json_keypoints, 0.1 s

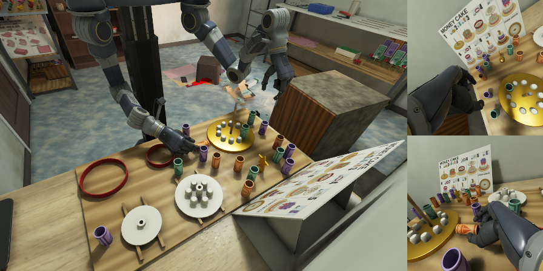R 479 -8 47, 17 79 -59, 98 -7 18, 19, tips 15 23 124, 15 71 125, 7 43 74, -10 40 66, -21 39 59. L 530 285 230, -14 -7 -99, -99 -8 15, 29, tips 15 -16 124, 15 -77 125, 7 -44 75, -10 -40 66, -21 -39 60. Base. Camera 946 -282 607, -60 40 -69, 52 85 5
{"right": {"points": [459.0, -103.1, 117.3, 460.0, -6.7, 43.1, 498.5, -9.7, 50.2], "thumb": [15.2, 22.9, 124.0], "index": [15.2, 71.0, 125.3], "middle": [6.7, 43.3, 73.7], "ring": [-9.8, 40.3, 65.7], "little": [-21.2, 39.5, 59.4]}, "left": {"points": [547.0, 293.8, 348.0, 505.6, 283.1, 233.2, 554.2, 287.2, 225.9], "thumb": [14.7, -16.2, 124.1], "index": [15.0, -77.1, 125.3], "middle": [6.5, -43.8, 74.5], "ring": [-9.7, -40.1, 65.6], "little": [-21.3, -39.2, 59.5]}, "base": [0.0, 0.0, 0.000]}

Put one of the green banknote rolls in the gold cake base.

{"right": {"points": [458.8, -102.5, 106.8, 459.6, -6.1, 32.6, 499.1, -9.4, 39.7], "thumb": [15.1, 23.6, 124.0], "index": [15.2, 69.6, 125.7], "middle": [6.6, 43.2, 73.2], "ring": [-9.9, 40.3, 65.5], "little": [-20.9, 39.7, 59.6]}, "left": {"points": [547.2, 293.4, 348.0, 505.8, 282.7, 233.2, 554.6, 286.9, 225.9], "thumb": [14.8, -16.0, 124.1], "index": [15.0, -77.0, 125.3], "middle": [6.6, -43.8, 74.6], "ring": [-9.7, -39.8, 65.5], "little": [-21.1, -39.2, 59.5]}, "base": [-0.2, 0.2, 0.000]}
